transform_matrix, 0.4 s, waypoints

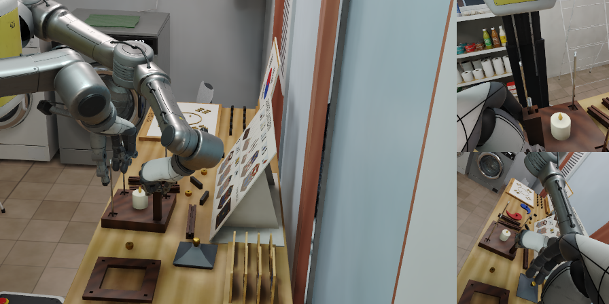R 482 -353 301, 1 0 -100, 27 96 1, 45, tips 14 20 134, 26 81 135, 7 81 135, -11 43 71. L 520 -74 114, -8 45 -89, 100 8 -5, 5, tips 16 -35 134, 17 -65 136, 7 -49 68, -11 -47 61. Base. Camera 775 -1409 842, -5 91 -41, 100 8 4
right matrix: -0.964 0.267 0.006 0.482 0.267 0.964 0.004 -0.353 -0.005 0.005 -1.000 0.301; gripper: 0.045; thumb: 0.014 0.020 0.134; index: 0.026 0.081 0.135; middle: 0.007 0.081 0.135; ring: -0.011 0.043 0.071
left matrix: -0.051 0.995 -0.084 0.520 0.889 0.084 0.451 -0.074 0.456 -0.052 -0.889 0.114; gripper: 0.005; thumb: 0.016 -0.035 0.134; index: 0.017 -0.065 0.136; middle: 0.007 -0.049 0.068; ring: -0.011 -0.047 0.061
base: 0.000 0.000 0.000

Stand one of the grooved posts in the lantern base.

right matrix: -0.964 0.267 0.006 0.482 0.268 0.964 0.003 -0.353 -0.005 0.004 -1.000 0.301; gripper: 0.046; thumb: 0.013 0.020 0.134
left matrix: -0.051 0.995 -0.083 0.520 0.889 0.083 0.450 -0.074 0.455 -0.051 -0.889 0.114; gripper: 0.007; thumb: 0.016 -0.034 0.133; index: 0.017 -0.067 0.135; middle: 0.007 -0.048 0.068; ring: -0.011 -0.046 0.061
